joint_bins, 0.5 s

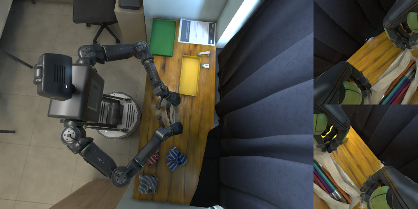R joints 84 38 -96 91 -117 46 -140, 583 -115 841, 1 5 -100, 91 42 3, 0, tips 16 44 122, 21 57 125, 4 53 124, -13 51 122, -28 54 109. L joints 70 25 -76 94 39 -73 60, 564 39 845, 3 -3 -100, -99 17 -4, 0, tips 15 -43 123, 20 -56 126, 4 -55 125, -13 -50 121, -28 -52 109. Torso joints 354. Base. Camera 467 -190 1922, -2 20 -98, 100 8 0

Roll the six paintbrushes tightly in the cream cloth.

129 112 131 97 137 126 116 0 128 128 128 128 128 128 128 128 128 128 128 128 128 128 128 132 120 132 98 133 144 109 0 128 128 128 128 129 128 128 130 128 128 128 128 128 128 128 128 128 128 128
